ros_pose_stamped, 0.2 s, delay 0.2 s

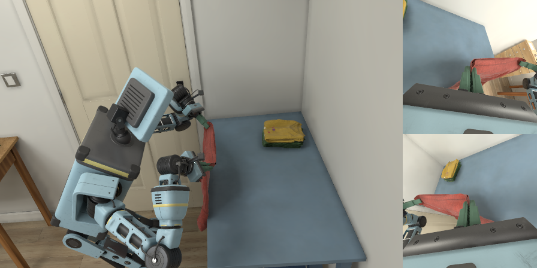R 492 -133 281, 61 55 -58, 38 -84 -39, 2. L 488 165 278, 59 -56 -58, -40 -83 38, 3. Base. Camera 561 -1155 1157, -6 82 -57, 99 0 -11
right_pose: {position: {x: 0.4922, y: -0.1332, z: 0.2808}, orientation: {x: -0.882, y: -0.105, z: -0.376, w: 0.266}}
right_gripper: {position: 0.0025}
left_pose: {position: {x: 0.4880, y: 0.1646, z: 0.2779}, orientation: {x: 0.882, y: -0.116, z: 0.372, w: 0.266}}
left_gripper: {position: 0.0025}
base: {forward: 0.0000, left: 0.0000, turn_left: 0.000}

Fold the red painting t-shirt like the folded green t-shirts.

right_pose: {position: {x: 0.4990, y: -0.1340, z: 0.2793}, orientation: {x: -0.883, y: -0.104, z: -0.374, w: 0.266}}
right_gripper: {position: 0.0000}
left_pose: {position: {x: 0.4949, y: 0.1638, z: 0.2773}, orientation: {x: 0.883, y: -0.115, z: 0.370, w: 0.266}}
left_gripper: {position: 0.0000}
